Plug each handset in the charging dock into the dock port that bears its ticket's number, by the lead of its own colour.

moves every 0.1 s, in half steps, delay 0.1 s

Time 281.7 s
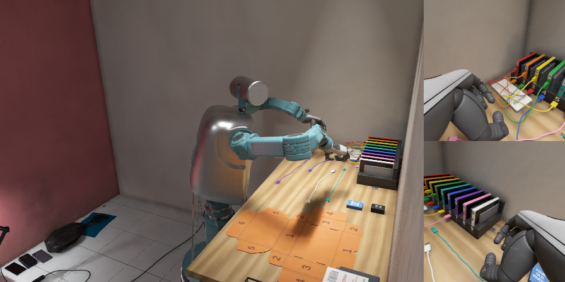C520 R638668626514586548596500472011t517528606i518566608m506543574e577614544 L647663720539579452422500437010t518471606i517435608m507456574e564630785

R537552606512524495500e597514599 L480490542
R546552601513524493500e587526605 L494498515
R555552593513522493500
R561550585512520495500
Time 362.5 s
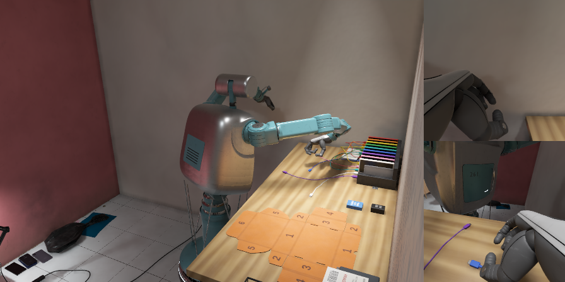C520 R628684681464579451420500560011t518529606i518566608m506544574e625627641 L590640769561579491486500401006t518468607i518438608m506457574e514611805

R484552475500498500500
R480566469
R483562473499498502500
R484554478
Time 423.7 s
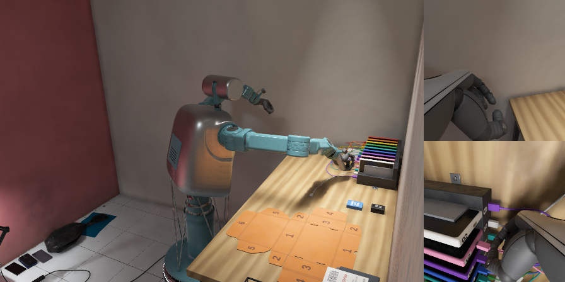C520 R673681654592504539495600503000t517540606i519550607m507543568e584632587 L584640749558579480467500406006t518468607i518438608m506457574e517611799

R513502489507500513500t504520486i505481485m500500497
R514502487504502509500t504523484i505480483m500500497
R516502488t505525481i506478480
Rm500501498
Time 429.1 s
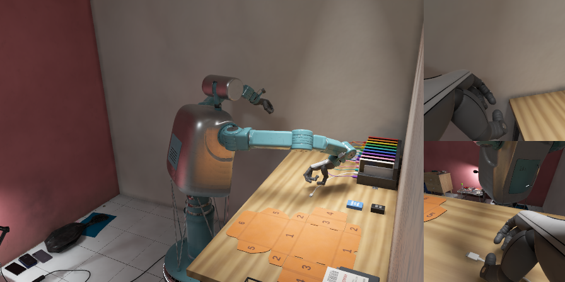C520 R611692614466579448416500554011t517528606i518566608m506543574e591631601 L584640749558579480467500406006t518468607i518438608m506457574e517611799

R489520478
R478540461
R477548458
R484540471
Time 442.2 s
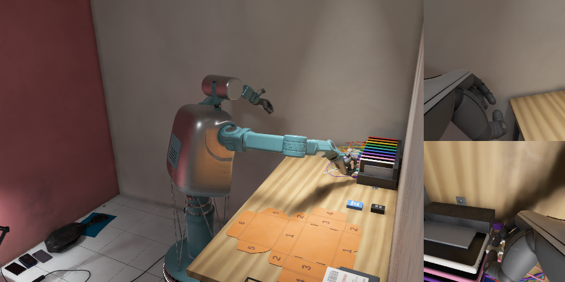C520 R670681641593507537490599505001t517535606i518558609m507545563e579629579 L584640749558579480467500406006t518468607i518438608m506457574e516610799

R505504496497500494500
R500504500493500487500t507521488i505480485
R500504500494500490500t502508497i501492496
Rt499500500i500501500
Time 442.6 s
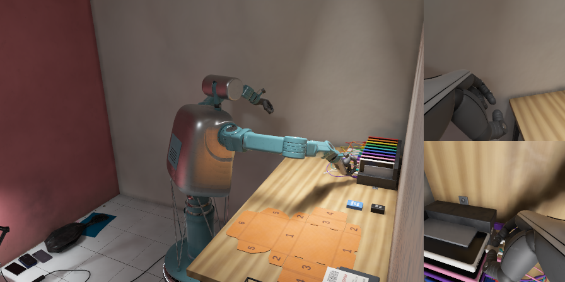C520 R670681641593503537495600502001t519534607i518557609m507545563e579630579 L584640749558579480467500406006t518468607i518438608m506457574e516610799

Rt498499499i500502500
Rt498498499i500503500
Rt500497500i500503500
Rt500496500i500503500
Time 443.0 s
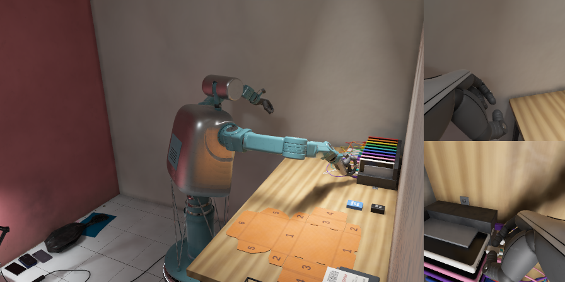C520 R670681641593503537496600502004t517533606i518559609m507545563e579630579 L584640749558579480467500406006t518468607i518438608m506457574e516610799

R499500502t500497500
Rt500501500i499502500m500499505
R494498508497498496500t501502500i500501499m500498507
R489498512496496491500m500498508
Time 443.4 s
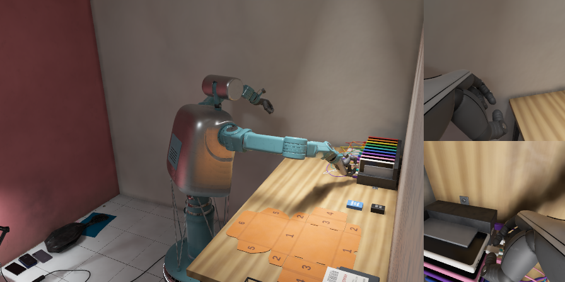C520 R670681641593503537496600502007t517530606i518562609m507544565e579630579 L584640749558579480467500406006t518468607i518438608m506457574e516610799

R484498512i500500499m500500506
R484498509499498497500m500501504
R489500508m500501503
hold
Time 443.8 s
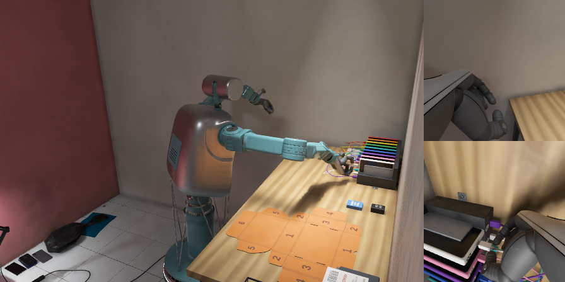C520 R667681644592500539500600500006t518532606i518562608m507544573e578632578 L584640749558579480467500406006t518468607i518438608m506457574e516610799

hold
Rt500502500i500497500
Rt500505500i501495500
hold
Ri501495500
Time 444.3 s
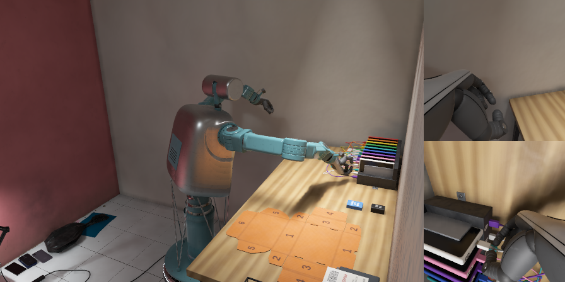C520 R667681644592500539500600500002t518535606i518559608m507544574e578632578 L584640749558579480467500406006t518468607i518438608m506457574e516610799

Ri500495500
Ri500495500
Rt500501500i500495500
Rt500498500i501495499
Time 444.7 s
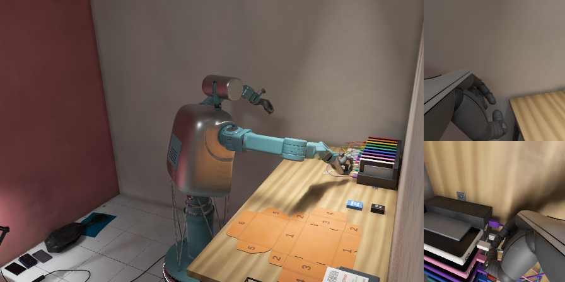C520 R667681644592500539500600500000t518537606i519554608m507544574e578632578 L584640749558579480467500406006t518468607i518438608m506457574e516610799

Ri501495499
Ri501495499
Rt501509496i501493496m500500499
Rt501516492i502489492m500500497
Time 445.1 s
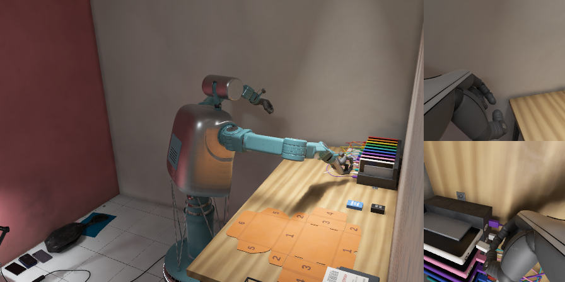C520 R667681644592500539500600500000t518535607i520549608m507544574e578632578 L584640749558579480467500406006t518468607i518438608m506457574e516610799

hold
R504500497503500504500t502515492i503489491m500500497
R505500496504500509500t502515492i503488491m500500497e503486504
R506500492505500512500t502517490i503486490m500500497
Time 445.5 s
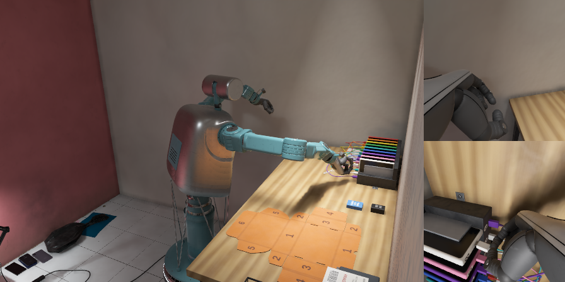C520 R667681644592501539498600501000t518538606i520549607m507544571e578632578 L584640749558579480467500406006t518468607i518438608m506457574e516610799

R509500491507500513500t503519488i504484488m500500497
R513502489506502510500t503521486i504482485m500500497
R516502488505502507500t504523484i505480483m500500497
R518502487t504525481i505479481m500500497
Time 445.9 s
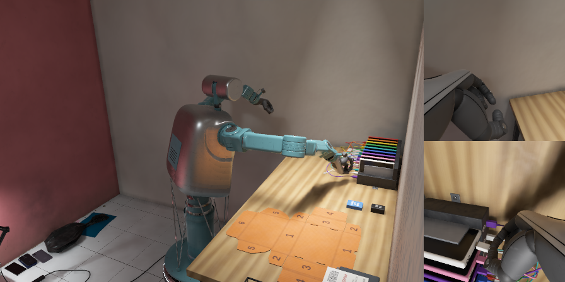C520 R667681644592507539490599506000t518540605i520549607m507544567e578629578 L584640749558579480467500406006t518468607i518438608m506457574e516610799

R518500487t504525481i505478481m500500497
R515502490
Rm500501498
hold
hold
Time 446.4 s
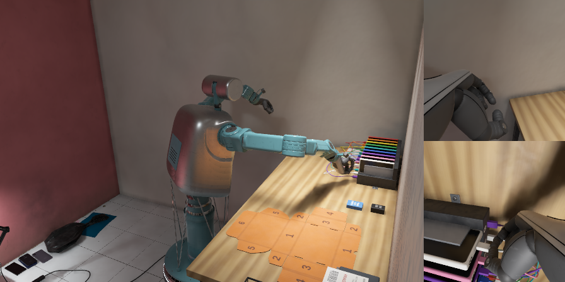C520 R668681643592507540489599506000t518540605i520549606m507544563e578628579 L584640749558579480467500406006t518468607i518438608m506457574e516610799

R506502497492500489500
R499502502486500479500
R498500504491500482500t503518487i504484487m500499502
R498498504498500492500t501505496i501498497m499499506
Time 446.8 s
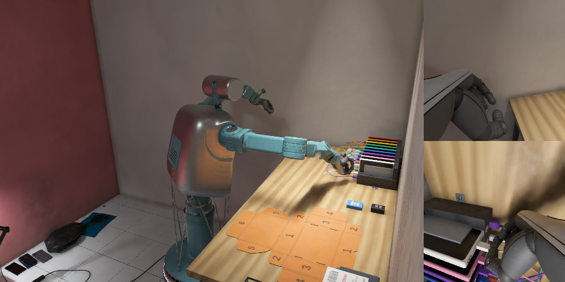C520 R668681643592502539498600501000t518540606i520549607m507545563e578630578 L585640749558579480467500406006t518468607i518438608m506457574e517610799

Rt500495500i499509500m500497509
Rt499494501i498511501m500500509
R500500500t500494501i498510501m500500506
Ri499505501
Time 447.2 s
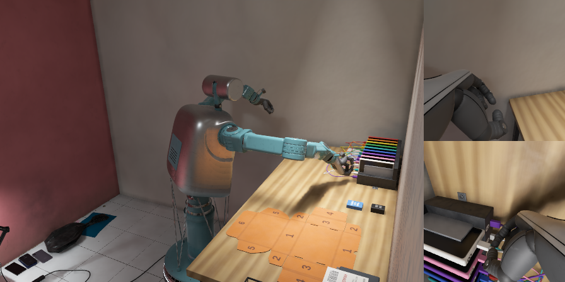C520 R668681644592500539500600500000t518536606i519558607m507543572e578631578 L584640749558579480467500406006t518468607i518438608m506457574e517610799

Rt500499500i500501500
R496500498t500497500i499502500
R482496491t500492500i499507500
R466490479t500491501i499508500
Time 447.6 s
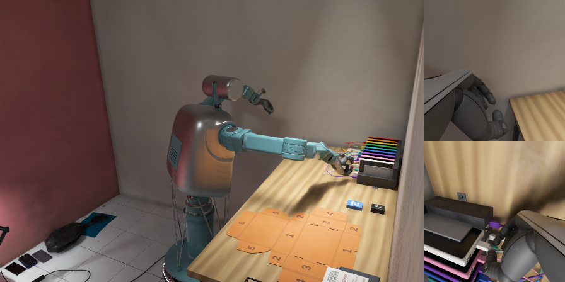C520 R667681643592500539500600500005t517533606i518562608m506543574e578631578 L584640749558579480467500406006t518468607i518438608m506457574e517610799

R454478462e455494453
R448464450t500497500
R442448438
R441438428
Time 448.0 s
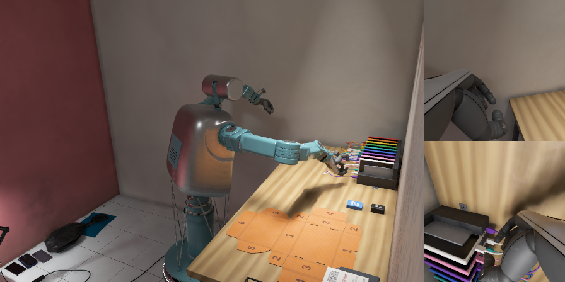C520 R655673633592500539500600500016t517525607i517569608m506543574e565631565 L584640749558579480467500406006t518468607i518438608m506457574e516610799

R441426419
R444418414
R447416416
R452420420e424542478
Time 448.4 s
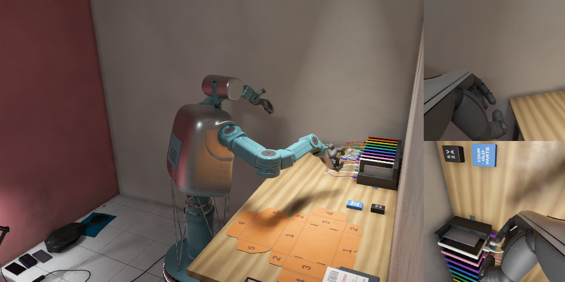C520 R643657615592500539500600500016t517525607i517569608m506543574e544638555 L584640749558579480467500406006t518468607i518438608m506457574e516610799

R459428428e445540489
R468438437e459526492
R474450450e472518497
R481462463e483510498
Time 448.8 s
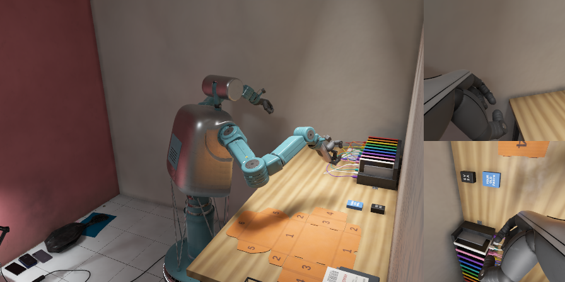C520 R636645603592500539500600500016t517525607i517569608m506543574e536644553 L584640749558579480467500406006t518468607i518438608m506457574e516610799

R489474478e489506499
hold
hold
hold
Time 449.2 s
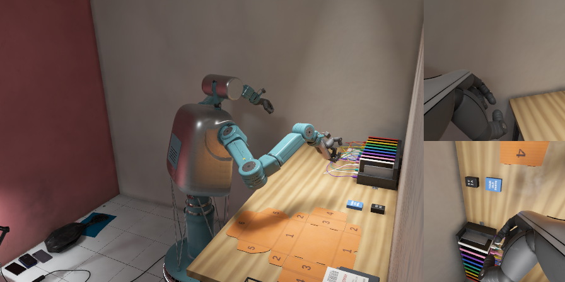C520 R634641599592500539500600500016t517525607i517569608m506543574e533646553 L584640749558579480467500406006t518468607i518438608m506457574e516610799

hold
hold
hold
hold
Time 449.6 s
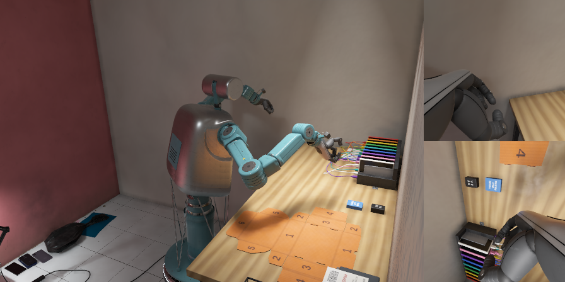C520 R634641599592500539500600500016t517525607i517569608m506543574e533646553 L584640749558579480467500406006t518468607i518438608m506457574e516610799

hold
hold
hold
hold
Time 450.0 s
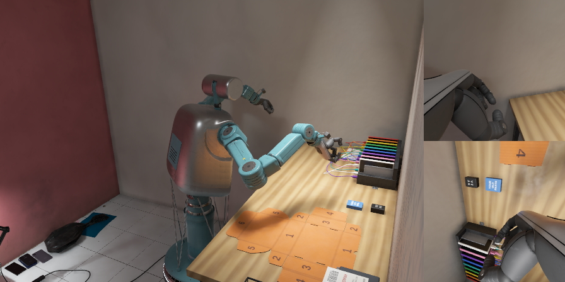C520 R634641599592500539500600500016t517525607i517569608m506543574e533646553 L584640749558579480467500406006t518468607i518438608m506457574e516610799

done
